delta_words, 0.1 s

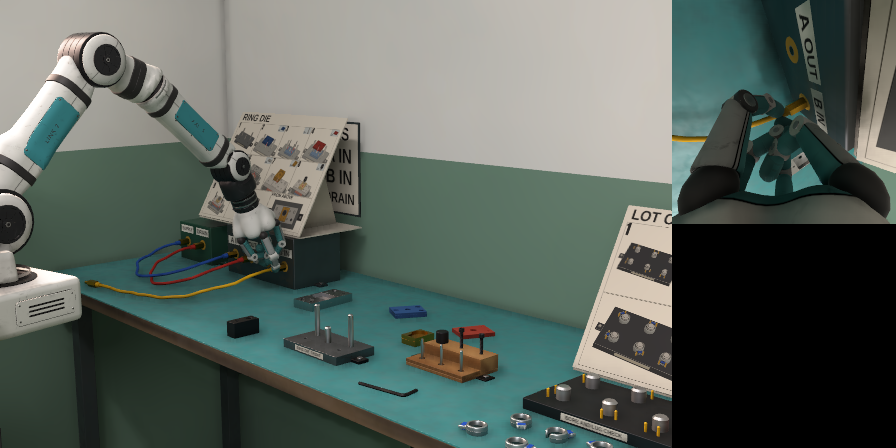R -156 466 2097, 30 92 27, 84 -12 -54, 14, tips 0 -13 140, -22 7 85, -4 0 132, -15 22 146, 14 6 110. Base. Camera 531, 0 18 98, 100 1 0

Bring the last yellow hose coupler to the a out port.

R left 25 up 30 near 5 ccw 6 open 1t500499501i502500508m500500499r500500500l506501486 B500500500
